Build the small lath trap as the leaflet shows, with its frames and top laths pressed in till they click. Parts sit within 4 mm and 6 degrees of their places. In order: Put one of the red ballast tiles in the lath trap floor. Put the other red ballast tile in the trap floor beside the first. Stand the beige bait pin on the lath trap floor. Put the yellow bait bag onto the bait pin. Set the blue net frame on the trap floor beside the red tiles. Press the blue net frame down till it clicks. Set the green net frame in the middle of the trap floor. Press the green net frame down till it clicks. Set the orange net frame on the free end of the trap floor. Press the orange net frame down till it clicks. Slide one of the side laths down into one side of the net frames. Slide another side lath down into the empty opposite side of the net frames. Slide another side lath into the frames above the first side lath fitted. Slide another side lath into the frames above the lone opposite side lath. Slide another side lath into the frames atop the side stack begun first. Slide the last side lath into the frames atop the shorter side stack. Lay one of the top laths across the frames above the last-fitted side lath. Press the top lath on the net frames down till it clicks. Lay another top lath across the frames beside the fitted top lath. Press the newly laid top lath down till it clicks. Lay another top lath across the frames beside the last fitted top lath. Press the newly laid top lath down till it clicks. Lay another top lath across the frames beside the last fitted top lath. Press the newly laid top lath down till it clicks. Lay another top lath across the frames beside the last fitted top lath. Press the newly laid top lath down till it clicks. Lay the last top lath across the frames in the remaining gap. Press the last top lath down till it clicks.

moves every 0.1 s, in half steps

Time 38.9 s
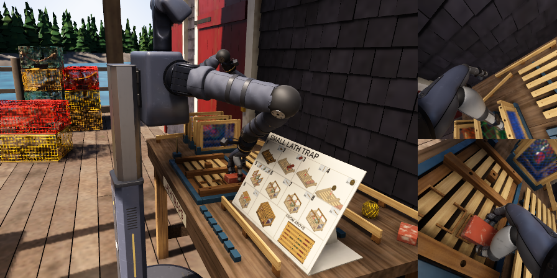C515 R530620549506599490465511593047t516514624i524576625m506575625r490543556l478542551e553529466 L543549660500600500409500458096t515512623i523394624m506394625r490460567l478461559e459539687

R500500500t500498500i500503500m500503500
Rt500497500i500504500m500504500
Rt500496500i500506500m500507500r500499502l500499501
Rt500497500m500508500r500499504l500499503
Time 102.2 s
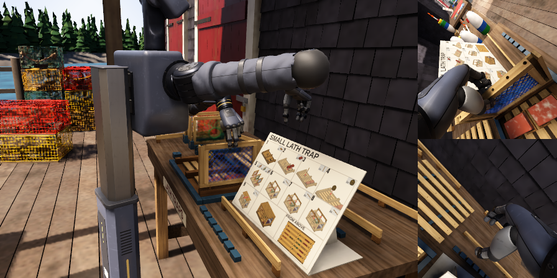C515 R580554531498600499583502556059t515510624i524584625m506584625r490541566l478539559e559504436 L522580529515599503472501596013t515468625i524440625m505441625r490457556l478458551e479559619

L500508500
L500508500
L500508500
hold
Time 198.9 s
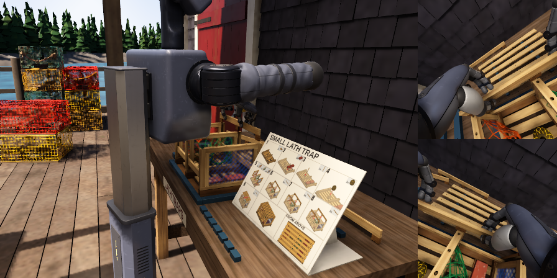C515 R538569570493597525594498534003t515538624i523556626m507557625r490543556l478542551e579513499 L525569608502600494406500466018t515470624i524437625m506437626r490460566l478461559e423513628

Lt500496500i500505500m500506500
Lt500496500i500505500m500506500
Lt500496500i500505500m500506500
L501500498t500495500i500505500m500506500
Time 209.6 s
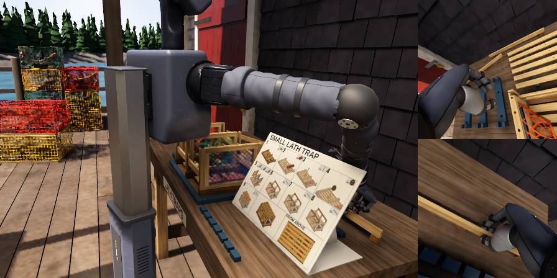C515 R618622480474596511592521533004t515537624i524556627m506556625r490540563l479539557e577522411 L512554631500600500420500441018t515470625i524437625m506437626r490460566l479461559e411512624

Rt502520492i497486494m500491495r500500497
Ri497486494r500500497l500500498
Rr500500497l500500498
R500494500 L500498497500502500500t500503500i500496500m500497500
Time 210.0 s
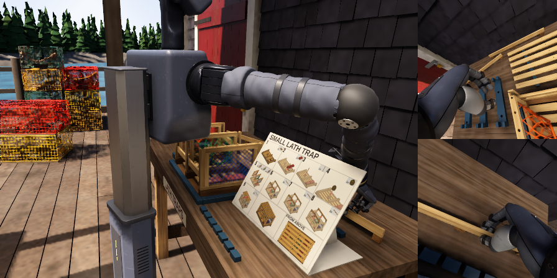C515 R618622480474596511592521533003t514537624i524554626m507556625r490540560l479539554e577522411 L512554631500600500419500441018t515470625i524437625m506436626r490460566l479461559e411512624

R500472500r500501497l500501498 L504490488500508500500t500506500i500494500m500494500
R499446502 L509482477498516499500
R490434513501502498500 L511480471498518499500i500497500
R477432528r500501499l500501499 L511480471498516499500
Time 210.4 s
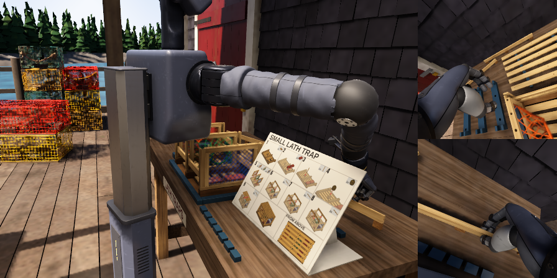C515 R617611482475596512592520532003t514537624i524555626m507556625r490541557l479540552e574520407 L514551626501600499413500450030t515475625i524431625m506431626r490460566l479461559e412511624

R462438549501502498500 L510484480498514499500
R450444568502504497500 L507490488498510499500
R446448577502504497500r499501499l500501499 L503492492497506500500
R443452577502504497500e525490533 L503494492498506499500
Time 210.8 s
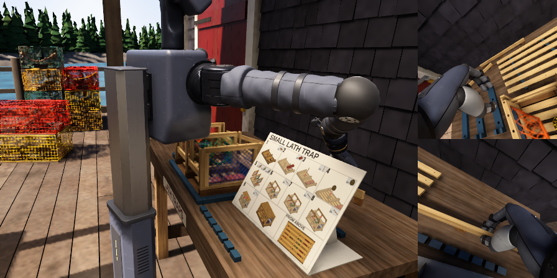C515 R606598497478597514594517530003t514537624i524555626m507556625r490542556l478542551e576518408 L515548623501600498410500456030t515475625i524431625m506431626r490460566l479461559e413510624

R443454574502504497500e530488544 L503494492500506500500
R443454574504504495500e531488553 L503494492500504500500
R441456576504504495500e533486559 L503494492498504499500
R441456576502504497500e534486572 L503496492498504499500
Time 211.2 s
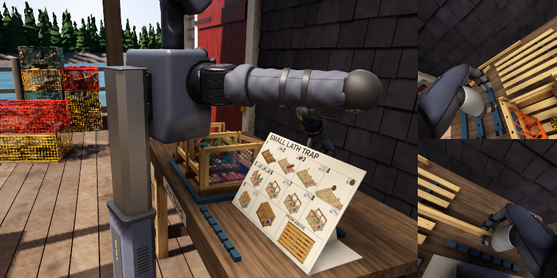C515 R593588514482597516595513527003t514537624i524555626m507556625r490542556l478542551e582515419 L516547621501600498409500459030t515475625i524431625m506431626r490460566l479461559e413510625

R443456577502504497500e533484577 L502496494500504500500
R441456576502504497500e529482589 L502496494500504500500
R441454576502504497500 L502494494500504500500
R441456576502504497500 L502494494500504500500
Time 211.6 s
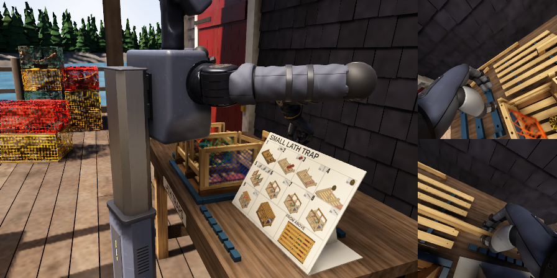C515 R581579531485597518597510524003t514537624i524554626m507556625r490542556l478542551e589512438 L516546619501600498407500462030t515475625i524431625m506431626r490460566l479461559e414510625

R441458576502504497500 L502494494498504499500
R441456576504504495500e504476610 L502496494498504499500
R441456576504504495500e495472611 L502496494500504500500
R444458576502504497500e488472603 L502496494500504500500
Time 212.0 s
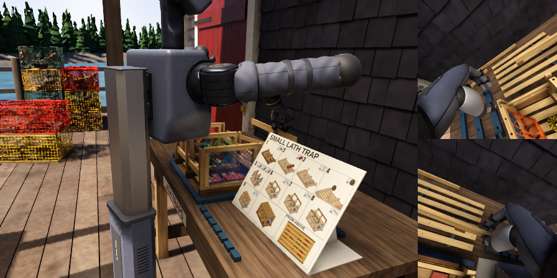C515 R568569548489597521598506521003t514537624i524554626m507556625r490542556l478542551e591507462 L517545618501600497406500465030t515475625i524431625m506431626r490460566l479461559e414509625

R449462566502504497500e482478596 L502496494500504500500
R454464558502504497500e481480580 L504494495500504500500
R464470548e480484565 L503494492
R470478537501502498500e482490551 L502498494498502499500
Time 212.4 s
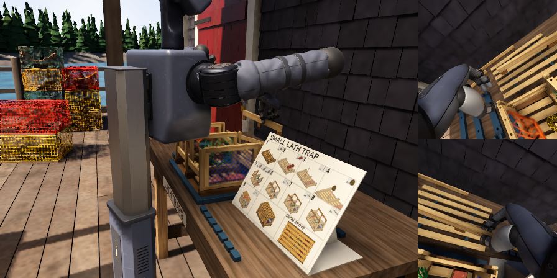C515 R559562560492597522598504519003t514537624i524554626m507556625r490542556l478542551e587502480 L517544617501600497405500467030t515475625i524431625m506431626r490460566l479461559e415509625

R478484526e485492537 L501498496
R487490518501500498500e489490522 L501498498499502502500
R493492512e493494512
R496494505 L501498498
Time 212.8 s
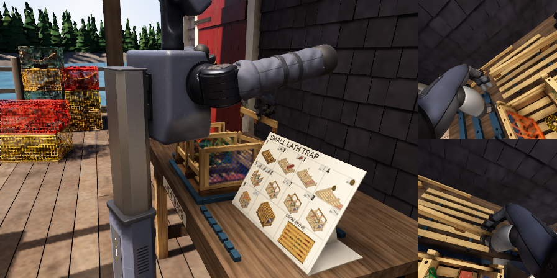C515 R556560564493597522598503518003t514537624i524554626m507556625r490542556l478542551e584500486 L518544617501600496405500469030t515475625i524431625m506431626r490460566l479461559e416509625

R497498500
hold
hold
Rt504520493r500501499
B499500501
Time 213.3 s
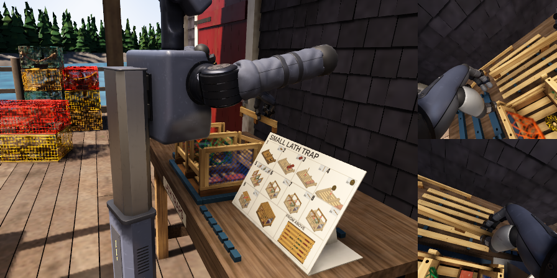C515 R556560564493597522598503518003t514537624i524554626m507556625r490542556l478542551e584500487 L518544617501600496405500469030t515475625i524431625m506431626r490460566l479461559e416509625

B492500509
B478500522
B463499537
R484492495 L481494492 B452498549
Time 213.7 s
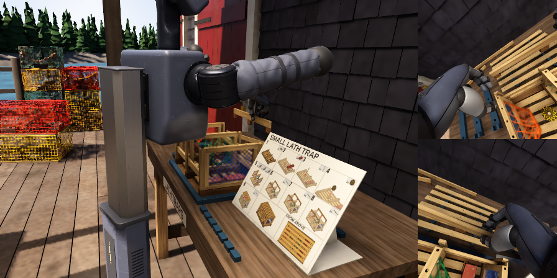C515 R547561566491597521597504524004t515536624i524554626m507556625r490543556l478542551e577500488 L505545616500600496407498463030t515475625i524431625m506431626r490460566l479461559e401509617

B446497555
B446497554
B451498548
B461499538
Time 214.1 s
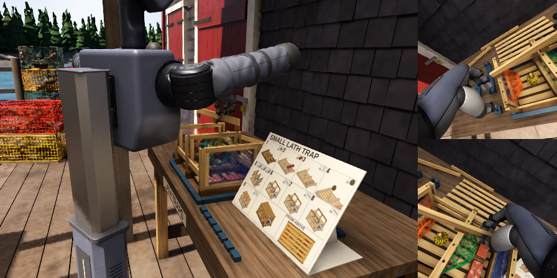C515 R511559562489597520592502540004t515536624i524554626m507556625r490543555l478542551e558500493 L462543604503600497415501448030t515476625i524431625m506431626r490460566l479461559e363509590

B474499525
R512506506 B489500511
L508502507500500500500
L506502505
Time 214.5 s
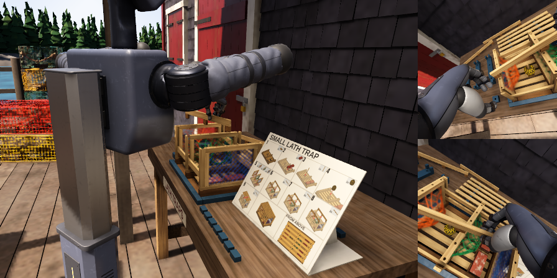C515 R505560560488597520590503544004t515536624i524554626m507556625r490543555l478542551e553500493 L453544600502600497417500444030t515476625i524431625m506431626r490460566l479461559e353509581

hold
R500498497
hold
hold
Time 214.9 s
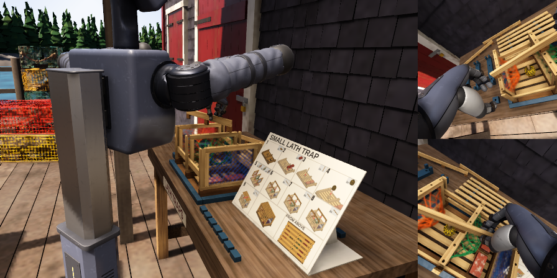C515 R505560560487597519590503544004t515536624i524554626m507556625r490543555l478542551e553500493 L454544600502600497417500444030t515476625i524431625m506431626r490460566l479461559e353509581

hold
hold
hold
R487496493504504495500 L511498491500504500500
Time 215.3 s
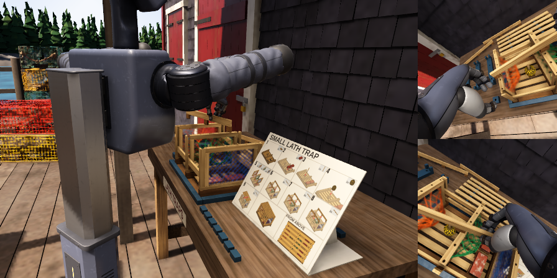C515 R505560561487597519590503544004t515536624i524554626m507556625r490543555l478542551e553500493 L454544601502600497417500444030t515476625i524431625m506431626r490460566l479461559e353509581

R469490483507508489500 L524498482499510498500
R449484474506512495500 L539500472499518498500
R434482468502516503500 L553502464497524500500
R435490469501516507500e461494538 L555510463497524500500
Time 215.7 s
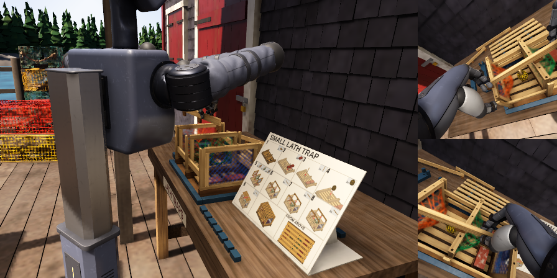C515 R495557555492597524593499536004t515536624i524554626m507556625r490543555l478542551e546499500 L462544595502600495411500455030t515476625i524431625m506431626r490460566l479461559e360507585

R445500472502512509500e462484530 L548518468497520500500
R461514480501508507500e472480519 L534528476499514498500
R475524487499506506500e481494515 L521534484499508498500
R487526493500504503500e489508511 L509530493499504498500
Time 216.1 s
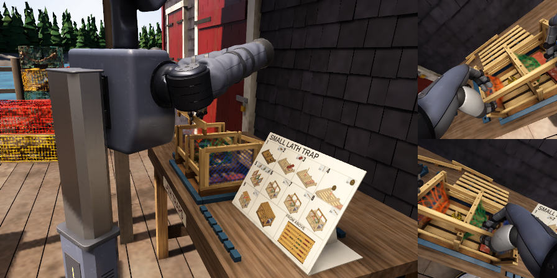C515 R486560551489596525596503529004t515536624i524554626m507556625r490543555l478542551e540496505 L470550589502600494406500465030t515476625i524431625m506431626r490460566l479461559e366508588

R495522496 L503524498
R500514500 L502516499
R500508500 L502508499
hold
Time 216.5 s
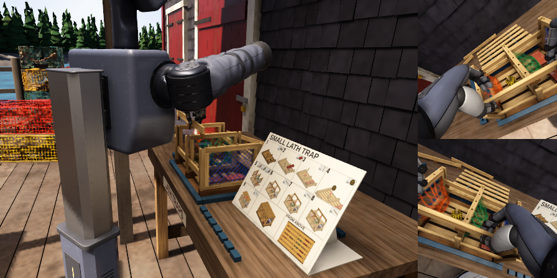C515 R485563551489596525596504528004t515536624i524554626m507556625r490543555l478542551e539498507 L471554589502600493406500466030t515476625i524431625m506431626r490460566l479461559e366509588

hold
hold
R502520499 L500520500t500498500i500502500m500502500
R500536497501500502500t504521492i497488495m498492496 L499542498
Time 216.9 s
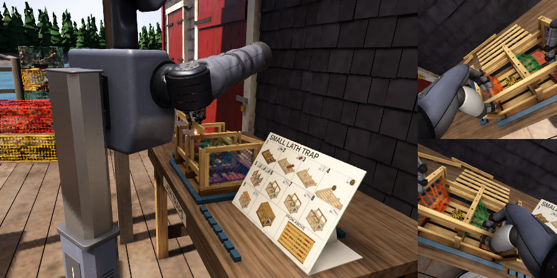C515 R485565551489596525596503528004t515536624i524554626m507556625r490543555l478542551e539499507 L471555589502600494406500466029t515475625i524431625m506431626r490460566l479461559e366510589

R500530497 L499552498
R500512500 L502552499e501510502
L500548500
L499538498
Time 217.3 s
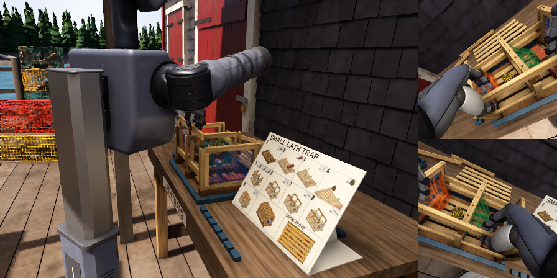C515 R485569551488596526596504528004t515537624i523555626m505556625r490543555l478542551e539502508 L471566589502600493406500466026t515474625i524433625m506432626r490460566l479461559e366513589

Ri498487495m500493497 L499522498
hold
hold
Lt500495500i500504500m500505500
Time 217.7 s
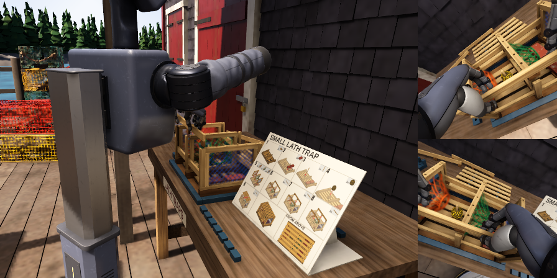C515 R485569551488596526596504528004t515537624i525554626m506556625r490543555l478542551e539502508 L471569589502600493406500466026t515474625i524433625m506432626r490460566l479461559e366514589

Lt500494500m500506500
Lt500494500i500505500m500506500
Lt500494500i500505500m500506500
Lt500494500i500505500m500506500
